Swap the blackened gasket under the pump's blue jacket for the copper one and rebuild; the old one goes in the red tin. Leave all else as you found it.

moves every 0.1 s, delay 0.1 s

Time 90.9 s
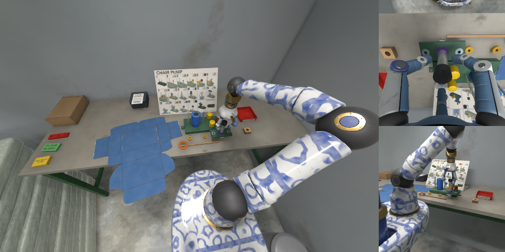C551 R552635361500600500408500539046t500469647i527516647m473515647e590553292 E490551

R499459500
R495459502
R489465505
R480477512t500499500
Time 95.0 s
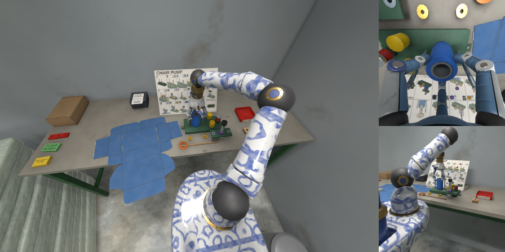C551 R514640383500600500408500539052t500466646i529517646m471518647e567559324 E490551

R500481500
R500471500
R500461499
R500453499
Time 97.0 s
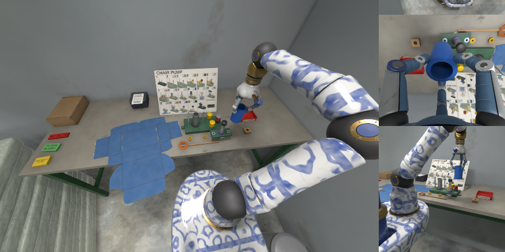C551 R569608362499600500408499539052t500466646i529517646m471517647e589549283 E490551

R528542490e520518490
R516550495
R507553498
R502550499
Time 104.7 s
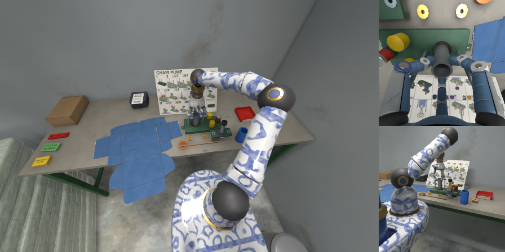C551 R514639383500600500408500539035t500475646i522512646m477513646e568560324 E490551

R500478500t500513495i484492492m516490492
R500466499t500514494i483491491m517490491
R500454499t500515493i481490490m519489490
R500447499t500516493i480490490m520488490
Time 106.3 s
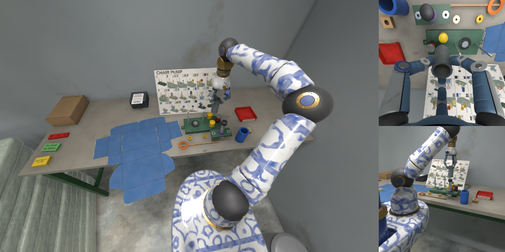C551 R543611382500600500408500539034t500476646i521512646m478513646e577552309 E490551

R545528499
R545528500
R544530499
R540532499
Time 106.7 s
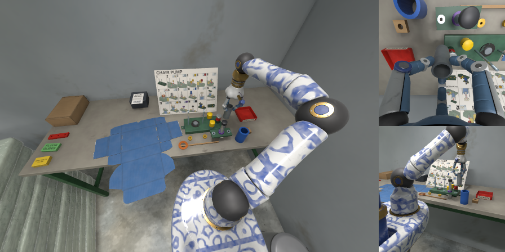C551 R563624382499600500408499539034t500476646i521512646m478513646e587557305 E490551

R530538500i480491490
R519541500
R509533500
R503522499
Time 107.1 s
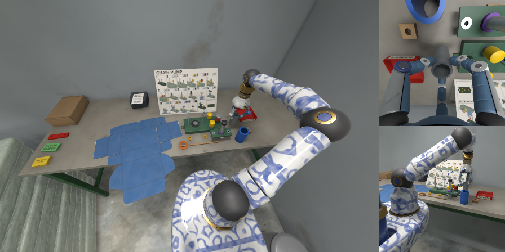C551 R574641381499600500408500539034t500476646i521513646m477513646e594565304 E490551

R500513499
R499508500
R499505500
R500504500
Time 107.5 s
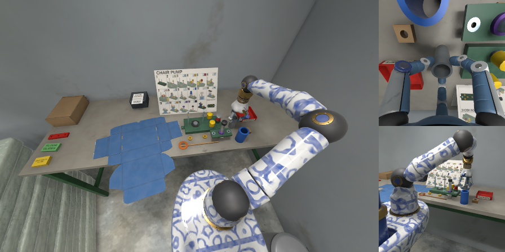C551 R574647382500600500408500539034t500476646i521513646m477513646e596568305 E490551

Rm521489489
hold
hold
R500500500t500508497i490495496m511494496
Rt500499500i499500500m500499500
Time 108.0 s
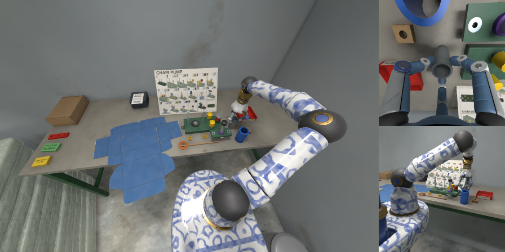C551 R575648382500600500408500539034t500476646i521513646m478514646e596568305 E490551

Ri501500500m499500500
Rt500498500i501501500m498500500
Rt500498500i501501500m498501500
Rt500498500i501501500m498501500
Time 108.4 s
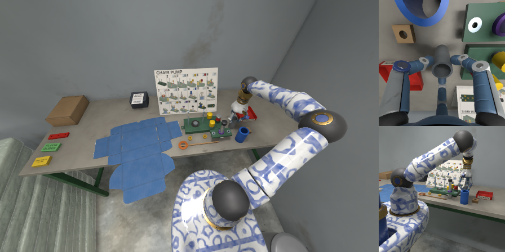C551 R575648382500600500408500539039t500473646i524514646m476514647e596568305 E490551

Rt500492500i507505500m493504500
Rt500491500i508505500
Ri507504500
Ri503501500m497501500
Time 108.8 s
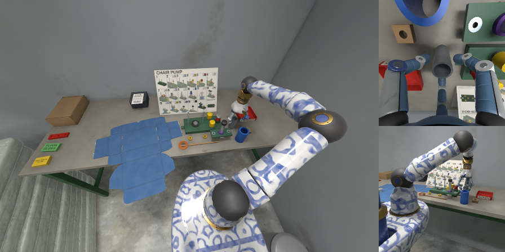C551 R575648382500600500408500539054t500465646i530518647m470518647e596568305 E490551

Ri501500500
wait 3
R499483500t500494500i505503500m495503500
R498467500
R493459499i504502500m496502500
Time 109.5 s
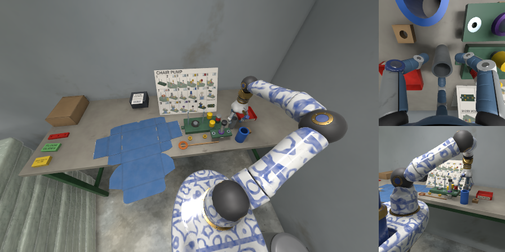C551 R574645382500600500408500539059t500462646i532519647m467519647e596567304 E490551

R485462499
R471471500
R458480501
R450485501
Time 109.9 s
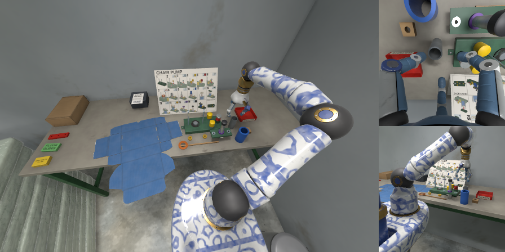C551 R568630382500600500408500539068t500458646i536521647m464521647e591560304 E490551

R447487501
R446487501
R446487501
R446487500
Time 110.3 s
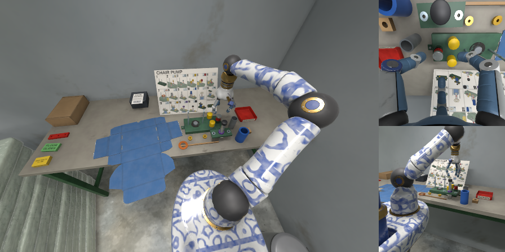C551 R546624382500600500408500539068t500458646i536521647m464521647e581556309 E490551

R447488500
R451491501
R458497501
R470510500
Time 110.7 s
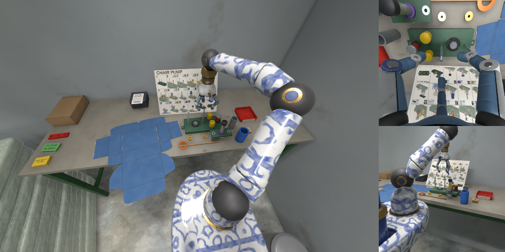C551 R523619383501600500408501539068t500458646i536521647m464521647e570553316 E490551

R482524500
R492536501
R498542501
R500544500
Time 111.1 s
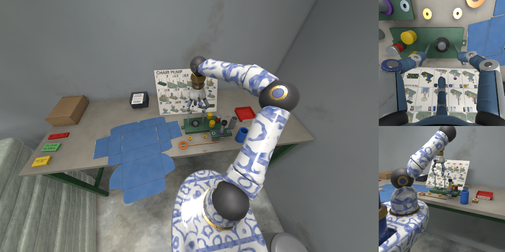C551 R514628383501600500408500539068t500458646i536521647m464521647e566556322 E490551

R500541500
R500533500
R501524500
R501517500
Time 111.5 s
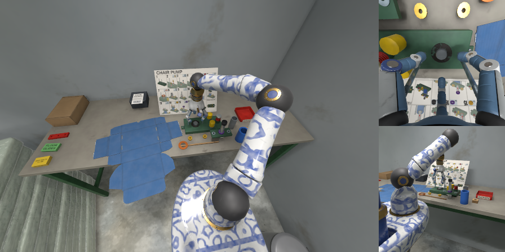C551 R514645383500600500408500539068t500458646i536521647m464521647e568562326 E490551

R500515500
R500514500
R500512500
R500507500
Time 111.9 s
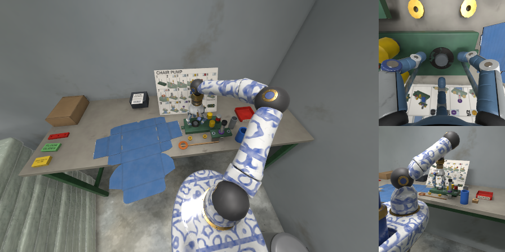C551 R514652383500600500408500539068t500458646i536521647m464521647e568565328 E490551

hold
hold
hold
R500501500
R500503500
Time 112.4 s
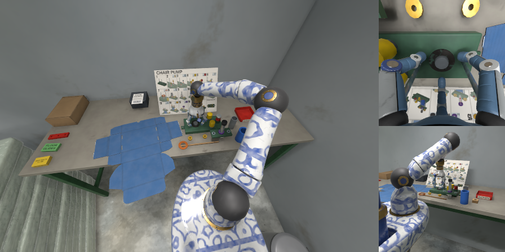C551 R514654383500600500408500539068t500458646i536521647m464521647e569565328 E490551

R500504500
R500505500
R500505500
R500505500
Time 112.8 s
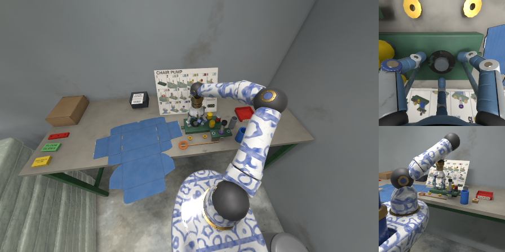C551 R514656383500600500408500539068t500458646i536521647m464521647e569566329 E490551

R500503500
R500500500
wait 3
Ri501501501
hold
Rt500502500i498499500m503499500
R500500500t500505500i496498500m504498500
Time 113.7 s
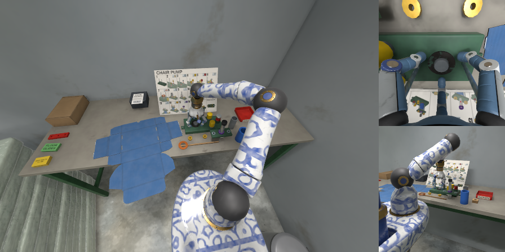C551 R514657383500600500408500539067t500458646i536521647m464521647e569567329 E490551

Rm504498500
R500500500500500500500t500505500i496498500m504498500
Rt500505500i496498500m504498500
Rt500505500i496498500m504498500
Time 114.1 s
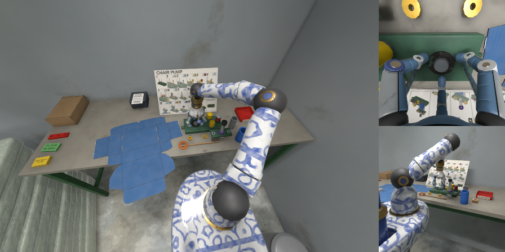C551 R514657383500600500408500539058t500463646i532519647m468518647e569567329 E490551

Rt500505500i496498500m504497500
Rt500505500i496498500m504497500
Rt500499500i496498500m501500500
Rt500499500i496497500
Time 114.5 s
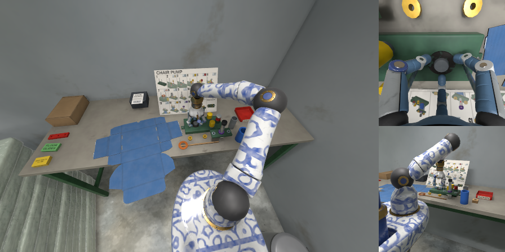C551 R514657383500600500408500539049t500468647i528516647m472516647e569567329 E490551

Ri496497500m499500500
Rt500504499i497498499m504497499
Rt500507498i493496497m509495497
hold
Rt500505499
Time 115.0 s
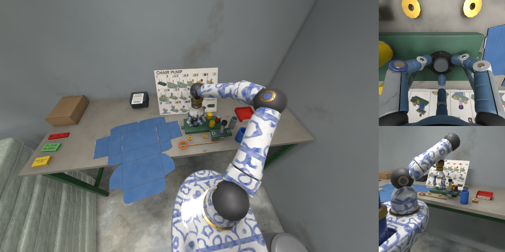C551 R514657383500600500408500539042t500471645i524514646m474515646e569567329 E490551

Rt500504499i494497498m507496498
Rt500505499i492496497m508495497
Ri491495497m510494497
Rt500506498i490495496m511494496
Rt500507498i489494496m512493496
R501498500
R501496500
R500494500
R500493500
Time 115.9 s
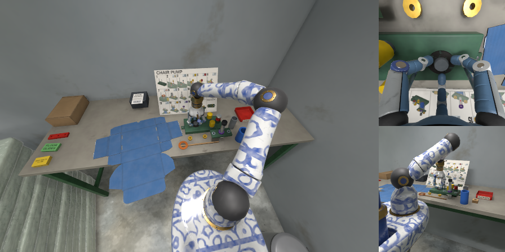C551 R514656383500600500408500539040t500472646i524514646m474515646e569566329 E490551

R500492500
R500489499
R500479499
R500468499
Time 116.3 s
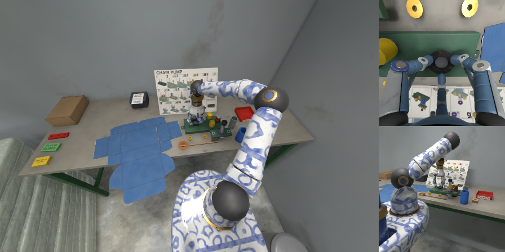C551 R514652383500600500408500539040t500472646i524513646m474514646e569565328 E490551

R500458499
R500452500
R500449500
R501450500
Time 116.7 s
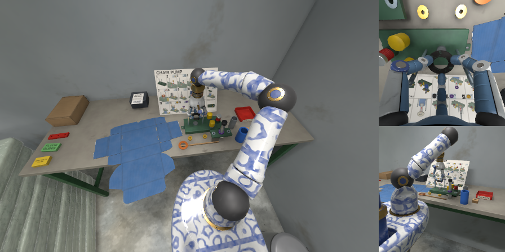C551 R514635383500600500408500539040t500472646i524513646m474514646e568559323 E490551

R505457501
R511467502
R522483505
R533496508
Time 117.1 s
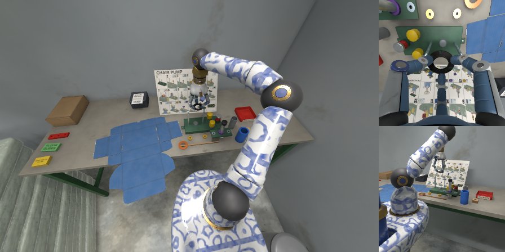C551 R516617383500600500408500539040t500472646i524513646m474514646e566553319 E490551

R543507511
R547512512
R549514512
R550514511
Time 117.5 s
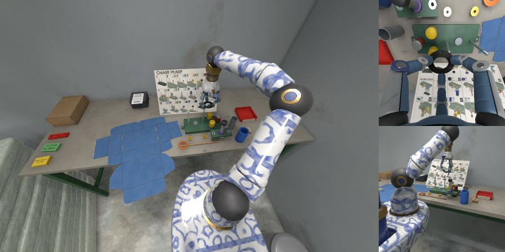C551 R533618387499600500408500539040t500472646i524513646m474514646e573556317 E490551

R550514512
R550514512
R549514512
R549514511
